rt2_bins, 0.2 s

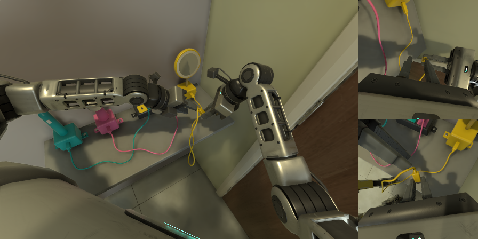R 472 60 95, 0 48 -87, 100 0 0, 15. L 454 117 115, 51 -56 -66, 6 -73 68, 32. Base. Camera 110 27 514, 57 21 -79, 35 -94 0

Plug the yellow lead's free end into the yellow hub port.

0 133 137 127 128 128 128 255 121 128 129 123 122 122 181 128 128 128
